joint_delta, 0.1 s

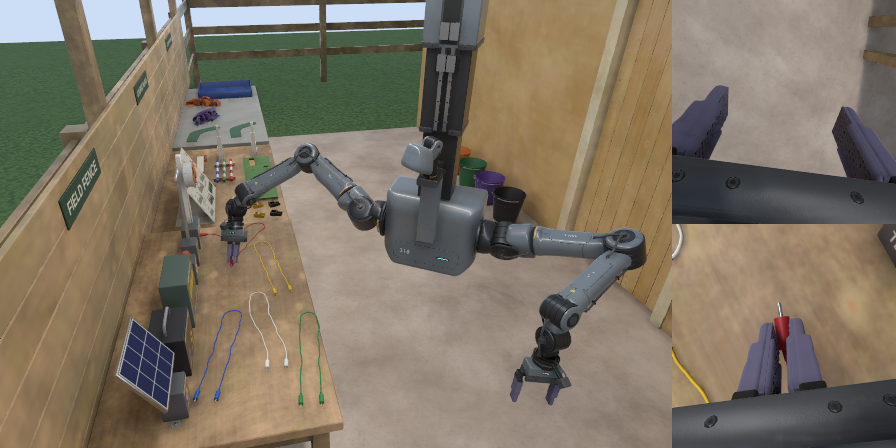R joints 51 128 -90 89 -28 44 -122, 175 -748 60, 51 15 -85, 28 -96 0, 12. L joints -28 111 15 124 -60 4 -24, 394 402 23, 14 -6 -99, 37 -92 11, 94. Torso joints 326. Base. Camera 1463 249 1127, -80 -34 -50, -39 92 0

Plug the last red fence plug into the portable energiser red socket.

R502507511510494491517488 B500500500
